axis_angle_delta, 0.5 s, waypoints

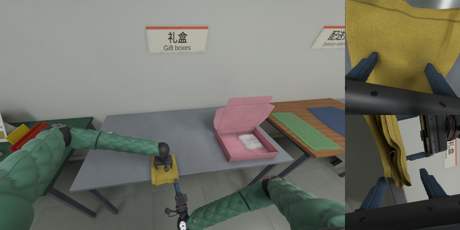R 461 -54 0, 97 15 18, -18 -1 98, 65. L 557 21 23, 0 0 -100, -1 100 0, 91. Base. Camera 148 -8 819, 78 -6 -62, -8 -100 0

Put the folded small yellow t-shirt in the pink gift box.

right position: 1.6 0.1 1.8; gripper: 5.4
left position: 0.0 0.0 -0.2; rotation: 0.98 0.03 -0.21 0.3
base: 0.0 0.0 0.0
